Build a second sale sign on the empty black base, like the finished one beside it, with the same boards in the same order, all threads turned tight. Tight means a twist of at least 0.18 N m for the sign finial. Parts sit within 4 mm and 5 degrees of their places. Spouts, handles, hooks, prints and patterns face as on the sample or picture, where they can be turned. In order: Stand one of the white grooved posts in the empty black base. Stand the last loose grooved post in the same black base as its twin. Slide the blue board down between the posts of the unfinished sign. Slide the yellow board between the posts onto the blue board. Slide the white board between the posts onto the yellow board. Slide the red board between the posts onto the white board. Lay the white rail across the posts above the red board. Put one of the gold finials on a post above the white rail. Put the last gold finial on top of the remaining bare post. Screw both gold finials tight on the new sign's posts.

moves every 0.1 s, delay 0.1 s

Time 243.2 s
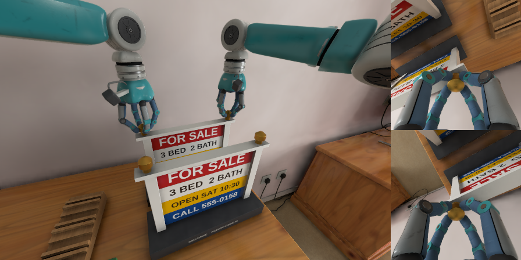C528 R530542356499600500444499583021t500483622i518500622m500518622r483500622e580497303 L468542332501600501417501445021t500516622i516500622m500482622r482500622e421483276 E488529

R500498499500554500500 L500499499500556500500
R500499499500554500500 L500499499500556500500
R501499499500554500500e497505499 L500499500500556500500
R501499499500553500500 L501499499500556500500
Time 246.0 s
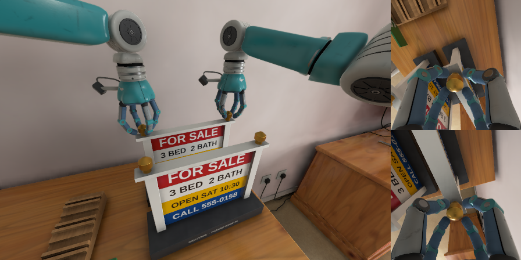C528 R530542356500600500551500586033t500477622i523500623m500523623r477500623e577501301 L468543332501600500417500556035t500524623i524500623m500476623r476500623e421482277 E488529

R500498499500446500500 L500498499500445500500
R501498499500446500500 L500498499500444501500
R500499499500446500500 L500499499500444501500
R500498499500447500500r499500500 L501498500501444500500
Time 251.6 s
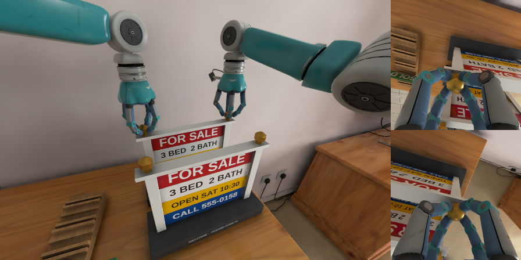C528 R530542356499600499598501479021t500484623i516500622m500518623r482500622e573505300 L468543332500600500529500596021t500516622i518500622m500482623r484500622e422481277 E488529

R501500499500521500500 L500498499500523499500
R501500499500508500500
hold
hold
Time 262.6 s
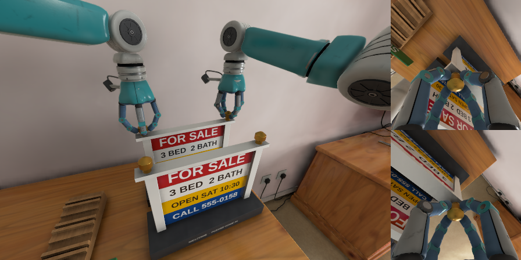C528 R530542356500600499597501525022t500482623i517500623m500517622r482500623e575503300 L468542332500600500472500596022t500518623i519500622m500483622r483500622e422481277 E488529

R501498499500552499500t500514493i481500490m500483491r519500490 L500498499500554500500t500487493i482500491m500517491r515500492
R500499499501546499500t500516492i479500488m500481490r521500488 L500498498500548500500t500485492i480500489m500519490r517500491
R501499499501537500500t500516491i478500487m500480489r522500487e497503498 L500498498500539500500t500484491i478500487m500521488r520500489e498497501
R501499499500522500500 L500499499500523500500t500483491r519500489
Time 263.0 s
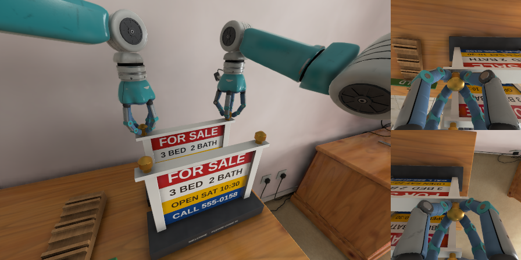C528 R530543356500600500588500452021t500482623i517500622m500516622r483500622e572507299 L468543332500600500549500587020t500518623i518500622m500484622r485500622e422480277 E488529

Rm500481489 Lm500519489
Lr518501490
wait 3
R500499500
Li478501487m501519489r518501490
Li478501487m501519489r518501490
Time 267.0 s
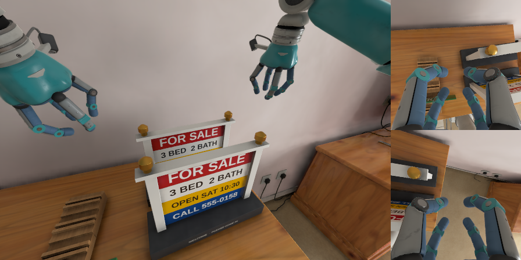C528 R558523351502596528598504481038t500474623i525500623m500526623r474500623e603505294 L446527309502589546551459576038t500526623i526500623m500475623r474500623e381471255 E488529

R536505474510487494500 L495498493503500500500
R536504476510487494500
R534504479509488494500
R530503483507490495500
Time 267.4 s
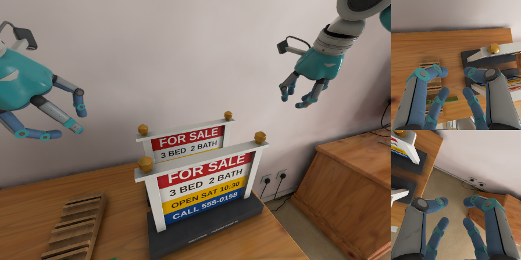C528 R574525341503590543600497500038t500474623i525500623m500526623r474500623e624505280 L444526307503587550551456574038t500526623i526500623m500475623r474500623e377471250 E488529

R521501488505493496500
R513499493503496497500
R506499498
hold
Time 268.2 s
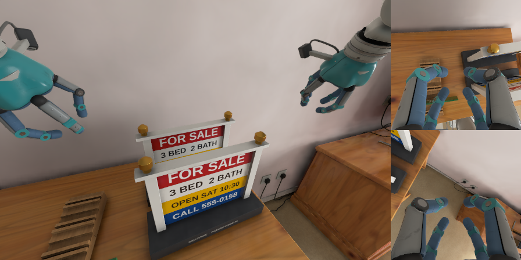C528 R582526337503587549599491509038t500474623i525500623m500526623r474500623e635503269 L444526307502587550551456574038t500526623i526500623m500475623r474500623e377471251 E488529

hold
hold
hold
hold
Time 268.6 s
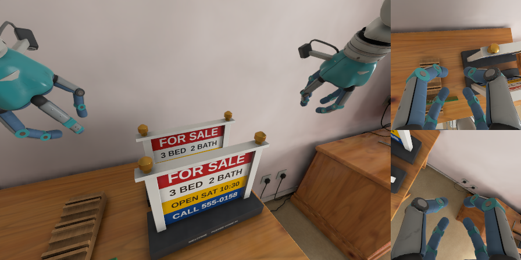C528 R582526337503587549599491509038t500474623i525500623m500526623r474500623e635503269 L444526307502587550551456574038t500526623i526500623m500475623r474500623e377471251 E488529

done
